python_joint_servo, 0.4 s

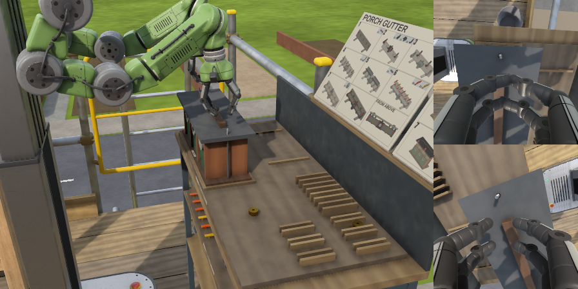R joints -9 -30 88 64 110 158 -42, 457 -146 234, 11 -1 -99, -95 30 -10, 26, tips 19 -24 145, 18 17 145, -18 17 145, -18 -23 146. L joints -7 -28 91 58 112 155 -59, 465 154 234, 8 2 -100, 100 3 8, 0, tips 18 10 142, 18 0 140, -18 -5 144, -18 4 140. Torso joints 831. Base. Camera 178 -1299 685, 20 88 -43, 97 -23 -2
right.servo_j([-0.165, -0.517, 1.531, 1.118, 1.913, 2.753, -0.739])
right.gripper.move(0.026)
right.move_thumb(0.019, -0.024, 0.145)
right.move_index(0.018, 0.017, 0.145)
right.move_middle(-0.018, 0.017, 0.145)
right.move_ring(-0.018, -0.023, 0.146)
left.servo_j([-0.115, -0.495, 1.584, 1.005, 1.960, 2.710, -1.027])
left.gripper.move(0.000)
left.move_thumb(0.018, 0.010, 0.142)
left.move_index(0.018, 0.000, 0.140)
left.move_middle(-0.018, -0.005, 0.144)
left.move_ring(-0.018, 0.004, 0.140)
torso.move(0.831)
base.move(0.000, 0.000, 0.000)

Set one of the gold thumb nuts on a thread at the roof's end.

right.servo_j([-0.083, -0.498, 1.476, 1.188, 1.880, 2.720, -0.216])
right.gripper.move(0.033)
right.move_thumb(0.019, -0.024, 0.146)
right.move_index(0.018, 0.024, 0.146)
right.move_middle(-0.018, 0.024, 0.147)
right.move_ring(-0.018, -0.024, 0.147)
left.servo_j([0.139, -0.310, 1.500, 0.837, 1.951, 2.667, -1.207])
left.gripper.move(0.015)
left.move_thumb(0.018, 0.015, 0.146)
left.move_index(0.018, -0.016, 0.147)
left.move_middle(-0.018, -0.016, 0.147)
left.move_ring(-0.018, 0.016, 0.147)
torso.move(0.830)
base.move(0.000, 0.000, 0.001)
